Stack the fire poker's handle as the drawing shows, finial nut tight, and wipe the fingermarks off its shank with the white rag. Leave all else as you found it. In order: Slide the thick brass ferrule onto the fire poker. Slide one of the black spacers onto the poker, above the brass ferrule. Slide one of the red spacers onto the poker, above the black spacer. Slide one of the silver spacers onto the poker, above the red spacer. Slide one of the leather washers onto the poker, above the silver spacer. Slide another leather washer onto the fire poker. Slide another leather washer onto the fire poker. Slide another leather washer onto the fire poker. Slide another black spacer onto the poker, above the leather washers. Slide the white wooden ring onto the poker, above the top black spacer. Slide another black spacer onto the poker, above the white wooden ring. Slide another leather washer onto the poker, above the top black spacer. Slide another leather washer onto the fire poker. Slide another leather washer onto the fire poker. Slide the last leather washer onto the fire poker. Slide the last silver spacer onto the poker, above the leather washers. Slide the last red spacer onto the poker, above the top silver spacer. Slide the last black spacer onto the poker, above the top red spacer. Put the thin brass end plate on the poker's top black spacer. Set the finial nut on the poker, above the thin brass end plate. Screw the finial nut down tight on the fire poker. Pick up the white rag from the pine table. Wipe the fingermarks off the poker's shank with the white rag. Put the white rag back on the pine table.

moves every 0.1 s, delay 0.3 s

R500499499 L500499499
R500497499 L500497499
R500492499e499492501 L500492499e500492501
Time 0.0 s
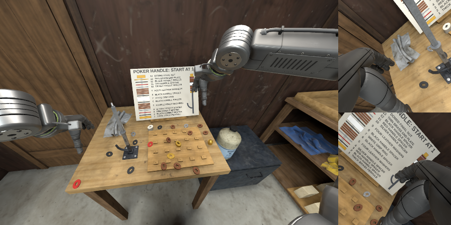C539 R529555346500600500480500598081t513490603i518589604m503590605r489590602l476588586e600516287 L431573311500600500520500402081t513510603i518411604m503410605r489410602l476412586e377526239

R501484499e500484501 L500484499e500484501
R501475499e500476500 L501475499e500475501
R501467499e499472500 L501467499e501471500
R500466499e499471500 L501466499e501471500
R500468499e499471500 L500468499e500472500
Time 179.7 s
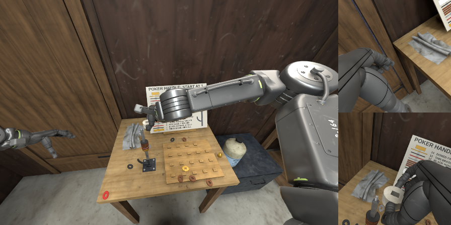C539 R479576329456590497489498599014t514520591i514556591m506538552r492535547l482535543e576530312 L385604325534594498494500400081t513510603i518411604m503410605r489410602l476412586e371551230

R492500498
R489500498499500500500
R487500498
R487501497
R490502498
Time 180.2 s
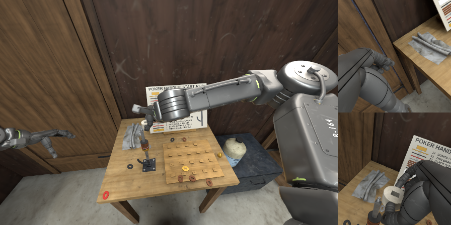C539 R477576328456590497488498599014t514520591i514556591m506538552r492535547l482535543e575529312 L385604325534594498494500400081t513510603i518411604m503410605r489410602l476412586e371551230

R493504498
R497506499
R499509499500499500500
R500511499
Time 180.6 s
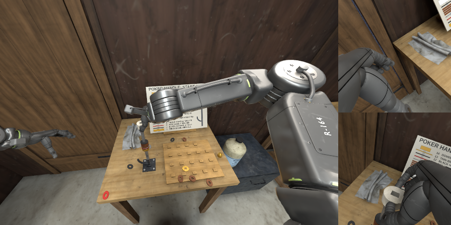C539 R473577328456590496489499599014t514520591i514556591m506538552r492535547l482535543e571529314 L385604325534594498494500400081t513510603i518411604m503410605r489410602l476412586e371551230

R501513499e498505502
R501513499
R502513499
R501514499
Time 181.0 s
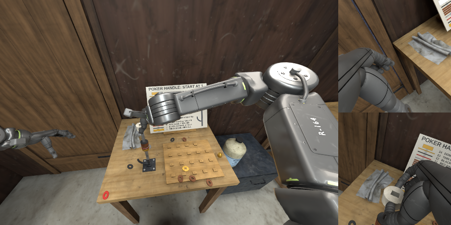C539 R472580328456590496488499599014t514520591i514556591m506538552r492535547l482535543e569531314 L385604325534594498494500400081t513510603i518411604m503410605r489410602l476412586e371551230

R501514499
R501518499
R501521499
R502526499
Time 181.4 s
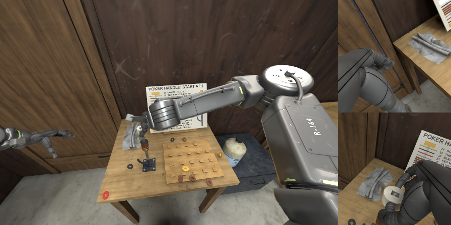C539 R472584328456590496488499599014t514520591i514556591m506538552r492535547l482535543e569533315 L385604325534594498494500400081t513510603i518411604m503410605r489410602l476412586e371551230

R502528499e495514504
R502527499e495514504
R501522499
R501515499
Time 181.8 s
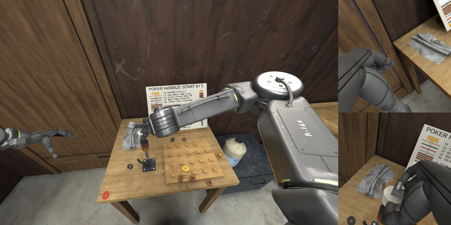C539 R472591328456590496488499599014t514520591i514556591m506538552r492535547l482535543e568537317 L385604325534594498494500400081t513510603i518411604m503410605r489410602l476412586e371551230

R501509499
hold
hold
hold
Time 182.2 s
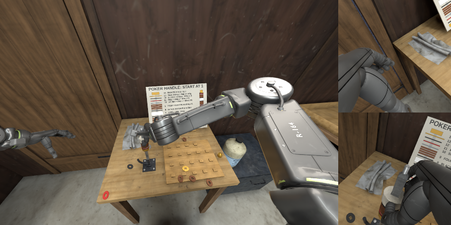C539 R472598328456590496488499599014t514520591i514556591m506538552r492535547l482535543e567541318 L385604325534594498494500400081t513510603i518411604m503410605r489410602l476412586e371551230

Rt500505498i501494498
R502500500t500501500i500498500
R503500500t500499500i500501500
Rt500498500
R503500499t500497500i500502500
R504499499t499497500i499502500
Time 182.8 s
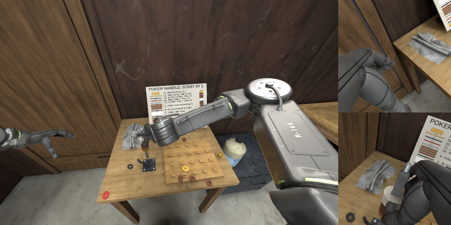C539 R472599328456590496488499599015t514520591i514557592m506538552r492535547l482535543e567542318 L385604325534594498494500400081t513510603i518411604m503410605r489410602l476412586e371551230

R510498500t499494500i499507500m500499502r500500501l500500501
R517498503500499500500t499491501i499511501m500499505r500500503l500499503
R526502508500496499500t499487507i499515507m500498506r500499503l501498506
R533508515499491498500t499489508i499510507m500499506r500499505l500499504
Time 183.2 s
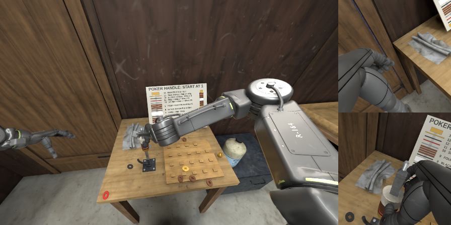C539 R473599328456590496488499599020t514517591i514560592m506538553r492536547l482535543e567542318 L386604325534594498494500400081t513510603i518411604m503410605r489410602l476412586e371551230

R537518525498485496500i500507505m500500505r500499504l500500503e539503486
R538528533497479495500r500500503l500500501e534502486
R538535539496473493500r500500502l500500501e524498489
R538539543496470493500l500500501e512497494
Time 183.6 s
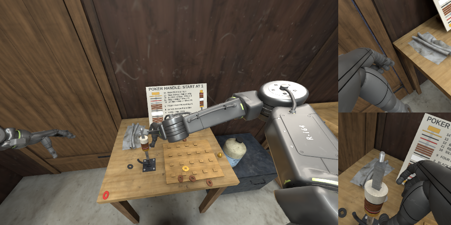C539 R480600331458590493482499598040t513503598i512575598m506536560r492534552l482533548e575542316 L386604325534594498494500400081t513510603i518411604m503410605r489410602l476412586e371551230

R538540547496470493500r500500501e506511499
R538540550497470494500
R538541550497469494500l501500501
R537542546497468495500
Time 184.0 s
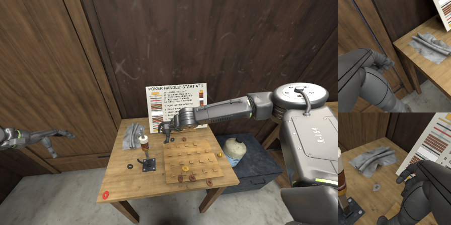C539 R492612343470592477455508589043t512502599i513577599m506537562r492534555l482533549e584542312 L385604325534594498494500400081t513510603i518411604m503410605r489410602l476412586e370551230

R534543540497470495500
R530543534497473496500
R523541524498479497500
R516538515499485498500
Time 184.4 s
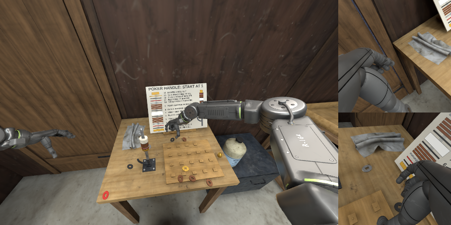C539 R505625358487593465429516569043t512502599i513577599m506537562r492534555l482533550e583554313 L385604325534594498494500400081t513510603i518411604m503410605r489410602l476412586e370551229

R510530506500491499500
R505522501
hold
R501505499
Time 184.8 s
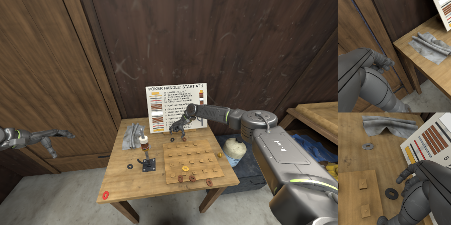C539 R512638366498592461416520550043t512502599i513577599m506537562r492534555l482533550e574567316 L385604325534594498494500400081t513510603i518411604m503410605r489410602l476412586e371551229

R501502499
hold
hold
hold
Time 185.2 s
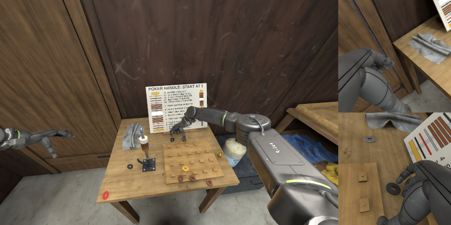C539 R513643367499592461415520548043t512502599i513577599m506537562r492534555l482533550e571571316 L385604325534594498494500400081t513510603i518411604m503410605r489410602l476412586e370551229

R501503499
R501508499
R501514499500500499500
R501519499e488509501
R501518498
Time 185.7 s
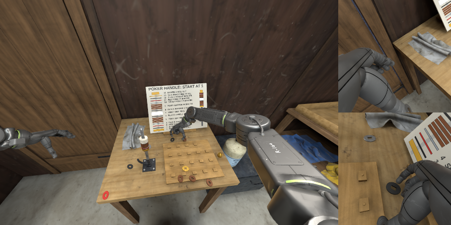C539 R513644367500592461415520548043t512502599i513577599m506537562r492534555l482533550e571572316 L385604325534594498494500400081t513510603i518411604m503410605r489410602l476412586e370551229

R501514499
R498509499
R496504500500500500500
R492501501
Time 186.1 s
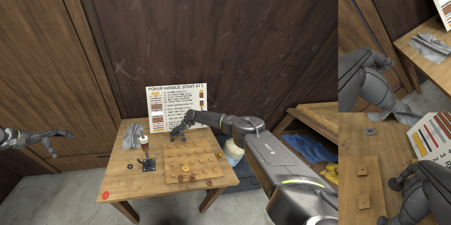C539 R513649366500592461415521548043t512502599i513577599m506537562r492534555l482533550e569574316 L385604325534594498494500400081t513510603i518411604m503410605r489410602l476412586e371551229

R488501501
R487500501
R489499501
R493496500
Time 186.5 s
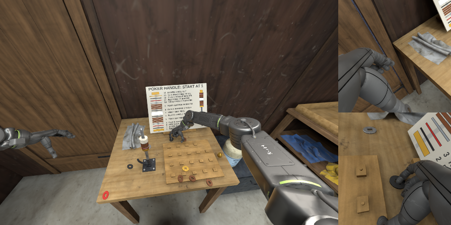C539 R511651367500592461415521548042t512502599i513576599m506537562r492534555l482533550e566576316 L385604325534594498494500400081t513510603i518411604m503410605r489410602l476412586e370551229

R496492500
R499489499
R500488499
R500490500501500501500
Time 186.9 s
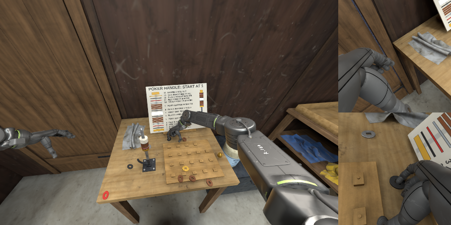C539 R508650368501592461415521548043t512502599i513577599m506537562r492534555l482533550e563576316 L385604325534594498494500400081t513510603i518411604m503410605r489410602l476412586e371551229

R498493502503500503500
R495495506506500506500
R492496509510500508500
R490496511512500510500
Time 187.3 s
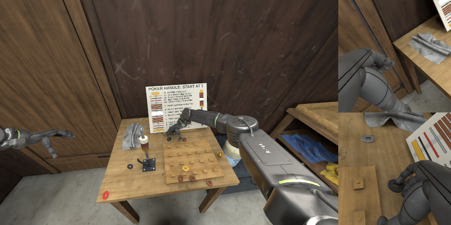C539 R507647368500592461415521548043t512502599i513577599m506537562r492534555l482533550e564574317 L385604325534594498494500400081t513510603i518411604m503410605r489410602l476412586e370551229

R490496511512500510500
R491496509510500509500
R494497506508499507500
hold
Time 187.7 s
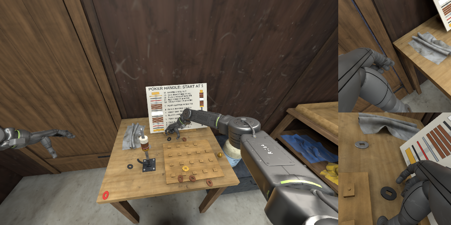C539 R504646371492595471414508550043t512502599i513577599m506537562r492534555l482533550e566575316 L385604325534594498494500400081t513510603i518411604m503410605r489410602l476412586e371551229

hold
hold
hold
R500501499t500502497i500497497
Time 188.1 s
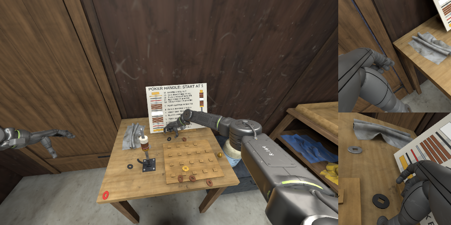C539 R502645374486597478413498549043t512502599i513577599m506537562r492534555l482533550e567577315 L385604325534594498494500400081t513510603i518411604m503410605r489410602l476412586e371551229

R499503499500499500500t500507492i500491492
R498506498500498500500t501512492i501488493
R497508498t500502500i500499500
R498508498500498501500t500504499i500497498m500500499r500500499l500500499
R499507498t500502498i500499498m500500501r500499501l500499500
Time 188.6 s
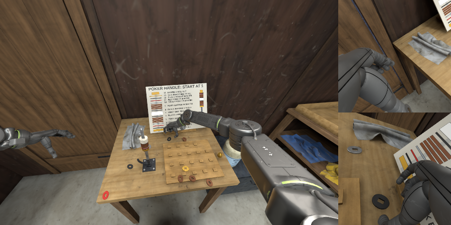C539 R502646374486597479413498549037t513505596i513572596m506537562r492534555l482533550e567578315 L385604325534594498494500400081t513510603i518411604m503410605r489410602l476412586e370551229

R499506498t500501497i500499498
R500505498t500501498i500498500r500500501
R500505498t500502499i500498500
R500506497t501505499i501495499m500500498r500500498l500501499
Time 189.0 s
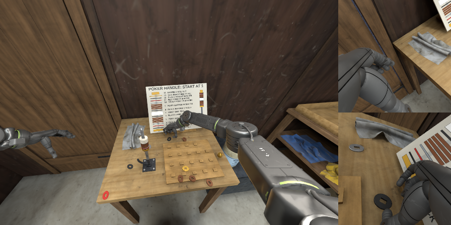C539 R501648374485596478412497547027t513512592i513566592m506537562r492534555l482533550e564580315 L385604325534594498494500400081t513510603i518411604m503410605r489410602l476412586e371551229

R500508496t500501500i500499500m500500499r499500500l500501500
R500510496t500501500i500501500
R499511496m500500501r500500501l500500501
R499510497e491504500
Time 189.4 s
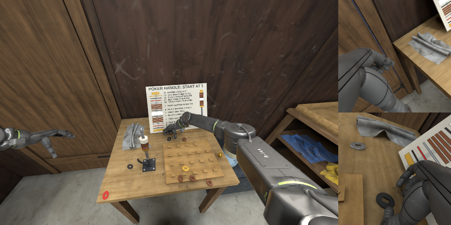C539 R500650373485596478412497547024t513514590i513563591m505537562r492534555l482533550e563581315 L385604325534594498494500400081t513510603i518411604m503410605r489410602l476412586e371551229

R499508497
hold
R501502498
hold
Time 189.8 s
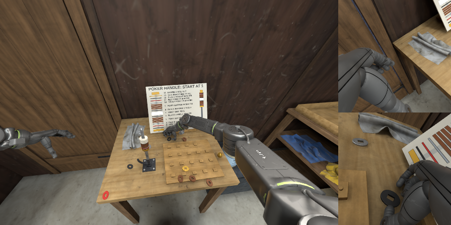C539 R500654372485596478412497547023t513515590i513564591m505537562r492534556l482533550e562583314 L385604325534594498494500400081t513510603i518411604m503410605r489410602l476412586e370551229

Rt501499501
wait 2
Rt501504501i501495500
hold
Ri501495500
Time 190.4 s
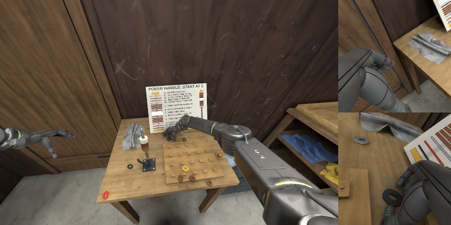C539 R500655372486597478412497547023t513515590i513564591m505537562r492534556l482533550e561583315 L385604325534594498494500400081t513510603i518411604m503410605r489410602l476412586e370551230

Ri500495500
Rt500502500i500495500
Rt500503500i500495500
Rt500504500i500495500
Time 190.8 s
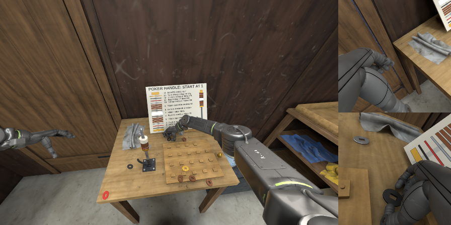C539 R500655372486597478412497547018t514518590i514559591m505537562r492534556l482533550e561583315 L385604325534594498494500400081t513510603i518411604m503410605r489410602l476412586e370551230

Rt500504500i500495500
Rt500501500i500499499r500500499l500500499
Rt500503499i501497498m500500497r500500498l500500498
R501500499r500500497
R501497499l501500498
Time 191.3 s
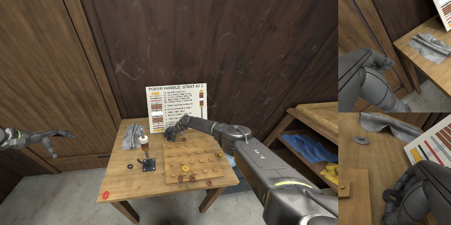C539 R500655372486597478412497547013t514520590i514554592m506537562r492534556l482533550e561583315 L385604325534594498494500400081t513510603i518411604m503410605r489410602l476412586e370551230

R501493499m500500497r500500498l501500498
R501488499t499501500r500500498
R501485497t499500500i500497499m500500497l500500498
R502483494t499500499m500500499r500501499l500501499
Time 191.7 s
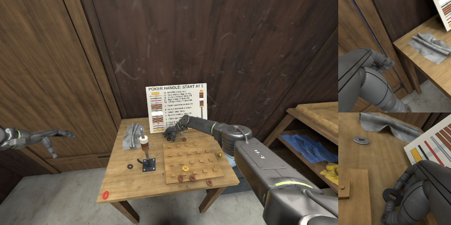C539 R500655372486596478412497547012t515521590i515555592m506537559r492534553l482533548e561583314 L385604325534594498494500400081t513510603i518411604m503410605r489410602l476412586e371551230

R504484488500499500500
R505485480t500501499
R506489473
R507493469
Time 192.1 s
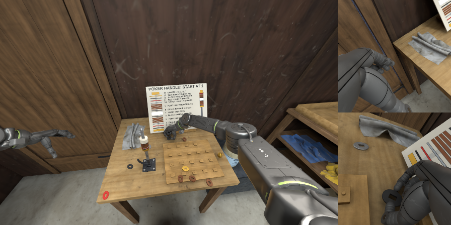C539 R500650371486597478412497547013t514520591i515554592m506537557r492534551l482534546e565581315 L385604325534594498494500400081t513510603i518411604m503410605r489410602l476412586e371551229

R507496472t500503499i500496499e523489496
R505499478i501495499r500501499
R503500487t500504498m500500499l500500499
R502500493r500501498
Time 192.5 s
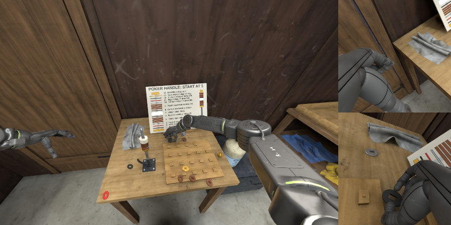C539 R501647364486597479411497546013t514520591i515554592m506537557r492534551l482534546e573576314 L385604325534594498494500400081t513510603i518411604m503410605r489410602l476412586e370551229

Rt500501499i501496498r500500499
R501499498
Rm500500501r500499501
Ri500495498l500500501
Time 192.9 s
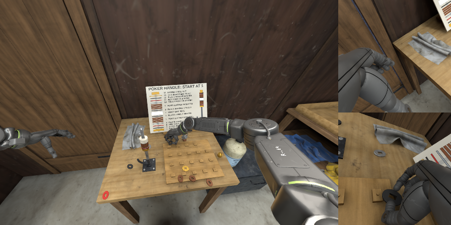C539 R502647360486597478411497546012t514522591i515555593m506537556r492535550l482534545e578574313 L385604325534594498494500400081t513510603i518411604m503410605r489410602l476412586e371551229

hold
R500500498
R500500497499500500500
R498501494497500501500
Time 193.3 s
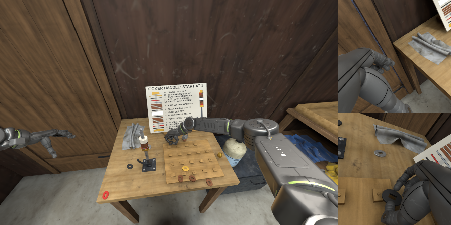C539 R502647359486597478411497546012t514521591i515554592m506537557r492534550l482534546e578574313 L385604325534594498494500400081t513510603i518411604m503410605r489410602l476412586e370551229

R496502491495500502500
R495503489493500503500
R496504488493500503500
R497504490495500502500
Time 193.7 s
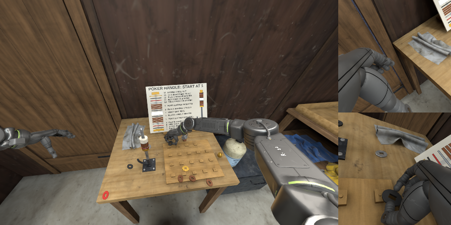C539 R502647358485596476411498546012t515521591i514554592m506537557r492534550l482534546e578574313 L385604325534594498494500400081t513510603i518411604m503410605r489410602l476412586e370551229

R498504494497500501500
R499504496
R500504498
hold
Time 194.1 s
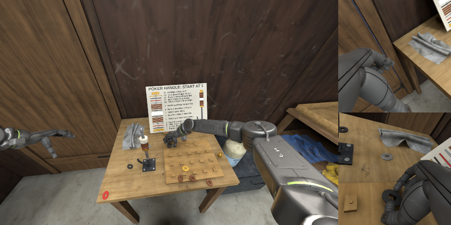C539 R500649355483594470411498546012t515521591i514554592m506537557r492534550l482534546e577576312 L385604325534594498494500400081t513510603i518411604m503410605r489410602l476412586e370551229

hold
hold
Rt500501499i501498499
Rt500500501i500499500
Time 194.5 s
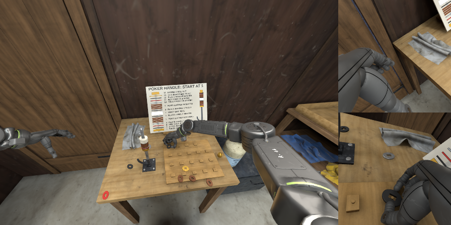C539 R500650355483594469411499546012t515521591i514554592m506537557r492534550l482534546e577577312 L385604325534594498494500400081t513510603i518411604m503410605r489410602l476412586e370551229

Rt500499500i500501500
Rt499498500i499502500
Rt499497500i499503500
Rt500496500i500504500
Rt500497500i500506500m500500502r500500502l500500501
Rt500499499m500500504l500499502
Rm500500504l501499502
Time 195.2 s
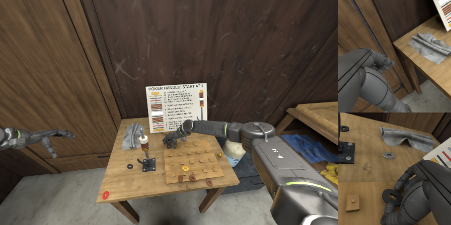C539 R500650354483594469411499546016t514518591i514557592m506537557r492534550l482534546e577577312 L385604325534594498494500400081t513510603i518411604m503410605r489410602l476412586e370551229

Rm500500503r500500502l501499502
R501500499
R501501499500500501500i500500499m500500501r500500502l500500502
R501503499
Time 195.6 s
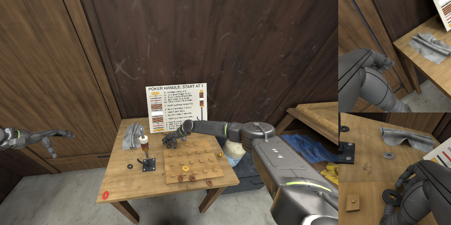C539 R500650354483594469411499546020t514517590i514562592m506537561r492534553l482533548e577577312 L385604325534594498494500400081t513510603i518411604m503410605r489410602l476412586e370551229

R501504498r500500501
R501504498500499501500
hold
hold
hold
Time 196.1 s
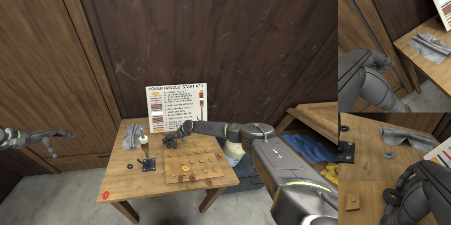C539 R500651354482593469411498546020t514517590i514562591m506537562r492534555l482533550e577578312 L385604325534594498494500400081t513510603i518411604m503410605r489410602l476412586e370551229

hold
R500499499500502500500
R500498499500503500500
hold
hold
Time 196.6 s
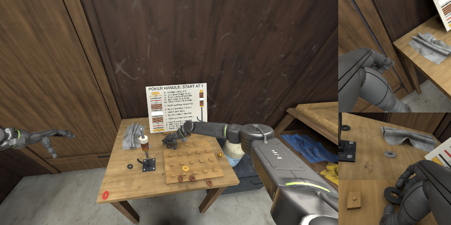C539 R500652354482593469411498546020t514517590i514562591m506537562r492534555l482533550e576579312 L385604325534594498494500400081t513510603i518411604m503410605r489410602l476412586e370551229

hold
hold
Rt500503500i500497500
Rt500505500i500495500
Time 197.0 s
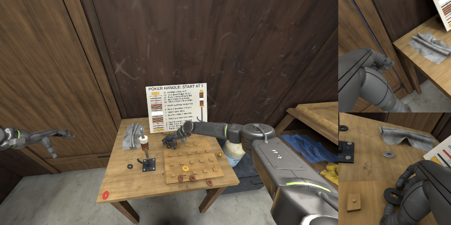C539 R499651354481593469412498548020t514517590i514562591m506537562r492534555l482533550e577579312 L385604325534594498494500400081t513510603i518411604m503410605r489410602l476412586e370551229

hold
Ri500495500
Rt500498500i501495500
hold
Rt500501499i500499499
Rt500505499i500497498m500500498r500500498l500500498
